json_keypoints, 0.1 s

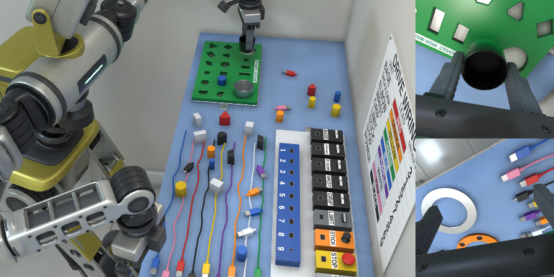R 380 -315 982, 0 0 -100, 0 100 0, 110. L 308 541 940, 0 -1 -100, -48 87 -1, 49. Base. Camera 680 -759 1800, -26 68 -69, 93 36 0
{"right": {"points": [380.2, -315.4, 1101.6, 380.3, -380.3, 981.6, 380.2, -250.3, 981.7]}, "left": {"points": [307.9, 541.8, 1059.8, 291.4, 571.1, 939.6, 324.8, 510.8, 940.0]}, "base": [0.0, 0.0, 0.000]}

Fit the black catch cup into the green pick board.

{"right": {"points": [380.4, -315.3, 1101.6, 380.4, -380.3, 981.6, 380.3, -250.3, 981.6]}, "left": {"points": [300.3, 583.7, 1052.8, 283.4, 608.1, 932.9, 316.7, 559.6, 932.7]}}
